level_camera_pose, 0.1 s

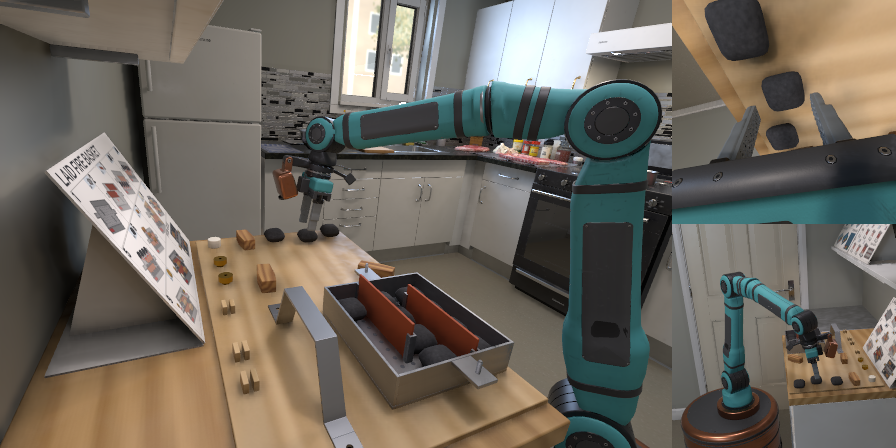R -53 294 870, -16 98 -7, 39 0 -92, 57. Camera 355, 2 32 95, 100 -7 0
R487574468484598493539500408057

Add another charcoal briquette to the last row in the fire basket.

R486579467
